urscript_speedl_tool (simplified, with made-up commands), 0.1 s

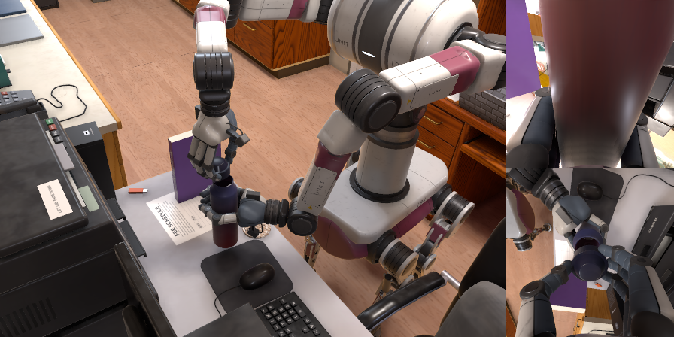R -70 657 824, 0 100 2, -69 1 -73, 48, tips 0 -33 144, 23 21 146, 0 32 146, -23 23 146. L -104 777 828, -99 1 17, -17 1 -99, 1, tips 0 12 140, 23 -7 142, 0 -7 142, -23 -7 142. Camera 929, 1 63 78, 100 -1 0

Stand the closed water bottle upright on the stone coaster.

right: speedl(in_tool([0.025, 0.003, 0.004, 0.05, 0.04, -0.25]), a=5)
right: rq_move(189)
right: set_thumb([0.000, 0.000, 0.000])
right: set_index([0.000, 0.000, 0.000])
right: set_middle([0.000, 0.000, 0.000])
right: set_ring([0.000, 0.000, 0.000])
left: speedl(in_tool([0.000, 0.001, -0.001, 0.00, 0.00, 0.00]), a=5)
left: rq_move(255)
left: set_thumb([0.000, 0.000, 0.000])
left: set_index([0.000, 0.000, 0.000])
left: set_middle([0.000, 0.000, 0.000])
left: set_ring([0.000, 0.000, 0.000])
